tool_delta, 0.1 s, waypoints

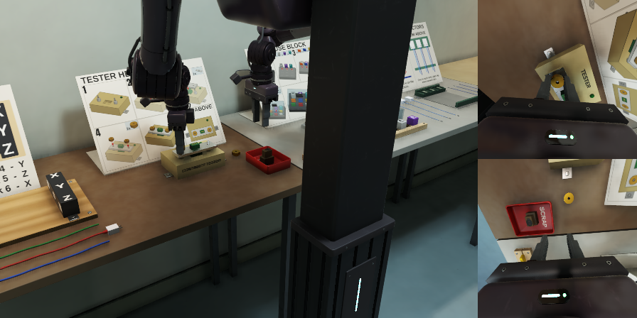R 62 485 1262, 0 100 0, -55 0 84, 38. L -176 521 1149, 0 100 0, -3 0 100, 25. Base. Camera 602, -1 44 90, 100 1 0

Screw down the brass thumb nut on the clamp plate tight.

R500500500500500501500 L500500499500500540490 B500500500
